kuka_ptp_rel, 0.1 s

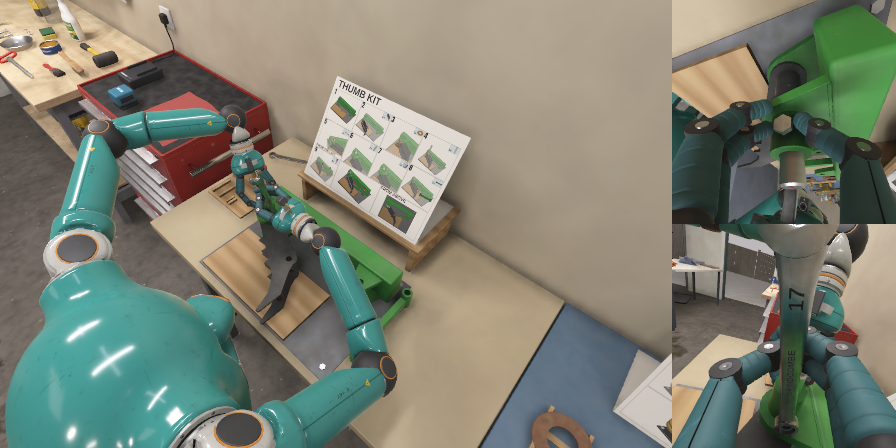R joints 66 22 -46 94 107 -29 25, 439 213 214, -1 100 -1, 95 1 31, 0, tips 0 1 142, 12 1 145, -12 3 145. L joints 90 79 -77 89 -55 80 5, 472 270 127, -13 -42 -90, 93 -36 3, 18, tips 0 18 144, 12 -19 146, -12 -17 146. Torso joints 472. Base. Camera 60 -404 900, 48 44 -75, 68 -73 0

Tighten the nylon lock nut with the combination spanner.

R: PTP_REL {A1 -1.70, A2 0.27, A3 -1.31, A4 2.31, A5 -2.36, A6 1.65, A7 -8.47}
R: SET_thumb({thumb_x 0.0, thumb_y 3.3, thumb_z -2.8})
R: SET_index({index_x 0.0, index_y -2.7, index_z -1.8})
R: SET_middle({middle_x 0.0, middle_y -3.7, middle_z -1.9})
L: PTP_REL {A1 0.31, A2 -1.43, A3 -0.37, A4 -2.50, A5 1.03, A6 2.58, A7 0.08}
L: GRIP(22.7)
